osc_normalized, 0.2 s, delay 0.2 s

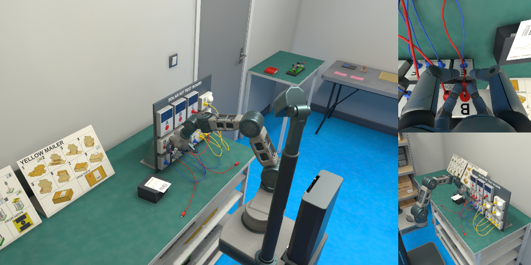R 621 -64 172, 49 -1 -87, 62 71 34, 28, tips 0 -28 157, 28 0 158, 0 19 159, -18 0 159. Base. Camera -319 1044 1214, 49 -69 -53, -80 -60 4

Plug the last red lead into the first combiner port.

[0.007, 0.002, -0.001, 0.001, 0.005, 0.013, 0.83, 0.000, 0.000, 0.000, 0.000, 0.000, 0.000, 0.000, 0.000, 0.000, 0.000, 0.000, 0.000, 0.000, 0.000, 0.000]
